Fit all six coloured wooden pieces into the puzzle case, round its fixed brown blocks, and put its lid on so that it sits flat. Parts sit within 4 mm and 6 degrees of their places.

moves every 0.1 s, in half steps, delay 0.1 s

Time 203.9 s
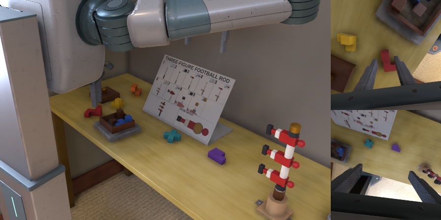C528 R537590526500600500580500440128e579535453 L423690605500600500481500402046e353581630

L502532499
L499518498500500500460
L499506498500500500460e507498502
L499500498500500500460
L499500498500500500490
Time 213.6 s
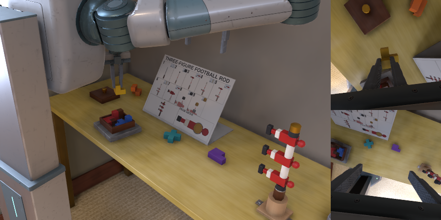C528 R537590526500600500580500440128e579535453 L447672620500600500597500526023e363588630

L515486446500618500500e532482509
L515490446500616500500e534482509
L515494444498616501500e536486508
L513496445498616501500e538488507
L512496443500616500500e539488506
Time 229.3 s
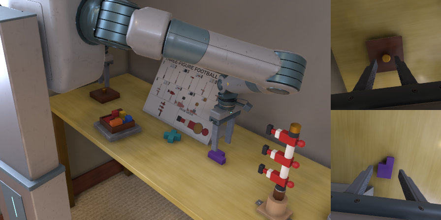C528 R561688521500600500426500433071e577580448 L424686655500600499569500428049e353577631

hold
R498496497
hold
hold
R499498498
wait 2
R500516500
R500536500
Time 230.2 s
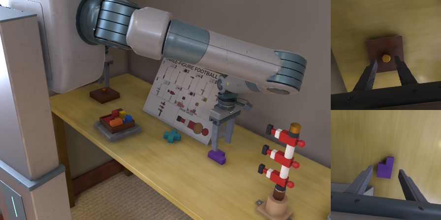C528 R560688521500600500426500433071e577579448 L424686655500600500569500428049e353577631

R500556500
R500564500
R500558500
R499546498
R497528500
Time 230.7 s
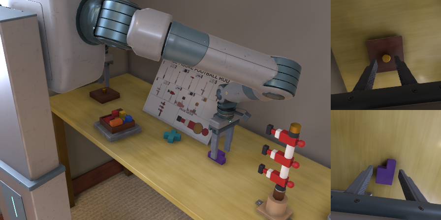C528 R561699521500600500426500433071e576585451 L424686655500600500569500428049e353577631

R499514498
hold
hold
hold
R499498498500500500460
R499498498500500500460
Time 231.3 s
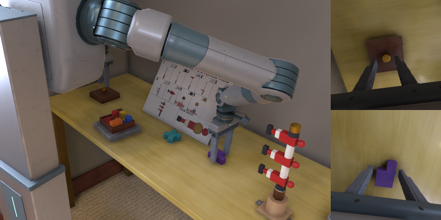C528 R561701521500600500426500433071e576587452 L424686655500600500569500428049e353577631

R499498498500500500460
R499498498500500500490
R499486498500500500490
R499466498500500500490e507478500
R499434498
R496402501
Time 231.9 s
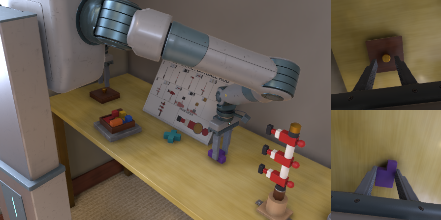C528 R561699522500600500426500433049e576586451 L424686655500600499569500428049e353577631

R478384507
R449384519500502500500
R417404533
R390436543497504500500e503498568
R374464552e498514594
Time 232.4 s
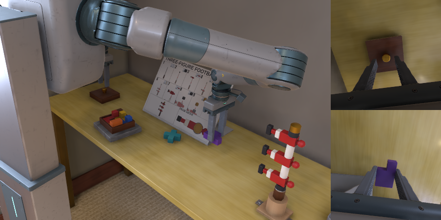C528 R552678525500600501425500433049e578577450 L424686655500600500569500428049e353577631

R367482555
R362492556500502500500
R361496557501504502500
R359498556
R362498556e458544627 L499498498
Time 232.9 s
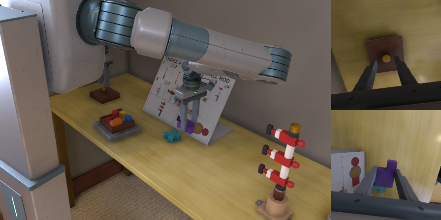C528 R526675537500600499424500435049e576583470 L424686655500600499569500428049e353577631

R361498555501502502500e450542630
R361498555501502502500e441540632
R361500555501504502500
R362498556
R362498556500504500500
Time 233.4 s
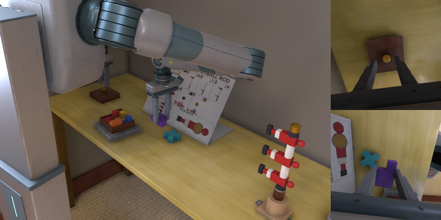C528 R498676548500600500423499437049e566592496 L424686655500600499569500428049e353577631

R362498556
R362498556502504499500
R362498556
R364498555503504500500e391524602
R364500552
